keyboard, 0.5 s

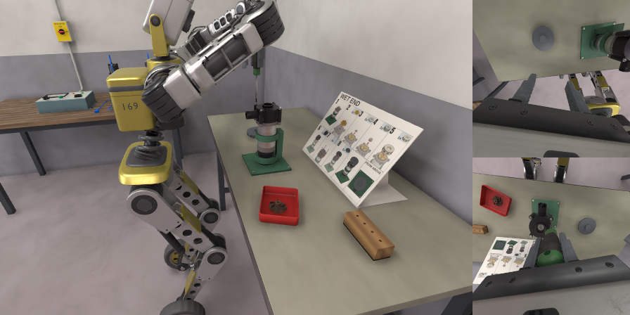R 72 159 975, 0 100 0, -51 0 86, 32. L 35 198 1194, 0 100 0, -14 0 -99, 58. Base. Camera 565, -1 49 87, 100 2 0

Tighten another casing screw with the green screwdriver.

R> f14 e10 x9
